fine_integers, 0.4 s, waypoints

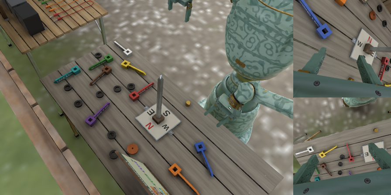R 326 -311 1141, 0 0 -100, 0 100 0, 110. L 473 130 883, 56 -22 -80, 25 -87 42, 68. Base. Camera 1069 414 1871, -35 -47 -81, -79 61 -1
32570,-31072,114132,-5,-31408,-15,11000,47258,12970,88299,26403,5200,7590,6833,0,0,0

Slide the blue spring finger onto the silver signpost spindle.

32562,-31093,114141,-5,-31410,-7,11000,49959,16674,82332,27008,-2780,10957,6833,0,1,0
